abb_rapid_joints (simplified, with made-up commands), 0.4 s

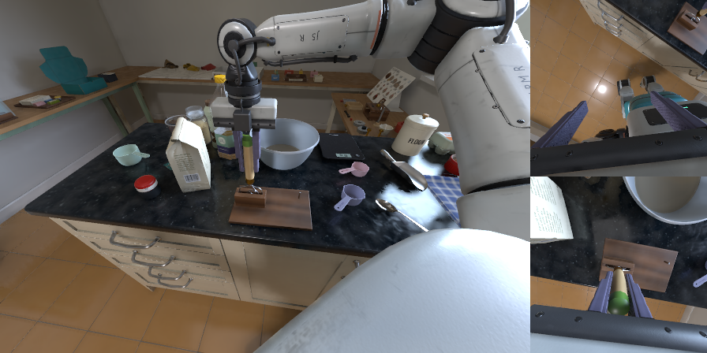R joints 125 38 -117 96 -63 85 86, 471 -202 1059, 0 0 -100, -59 -81 0, 25. L joints 155 39 -94 98 -31 116 -108, 251 174 1312, 0 0 -100, 0 -100 0, 128. Torso joints 372. Base. Head -32 42. Camera 141 -44 1348, 63 -39 -67, -53 -85 0
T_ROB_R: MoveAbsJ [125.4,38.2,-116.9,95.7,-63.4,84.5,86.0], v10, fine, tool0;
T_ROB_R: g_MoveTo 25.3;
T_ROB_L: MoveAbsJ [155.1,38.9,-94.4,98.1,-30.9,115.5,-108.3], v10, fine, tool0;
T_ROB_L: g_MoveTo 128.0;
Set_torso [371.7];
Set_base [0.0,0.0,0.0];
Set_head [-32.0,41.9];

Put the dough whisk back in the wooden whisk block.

T_ROB_R: MoveAbsJ [125.3,38.2,-116.9,95.8,-63.6,84.3,86.1], v10, fine, tool0;
T_ROB_R: g_MoveTo 0.0;
Set_head [-31.9,41.9];
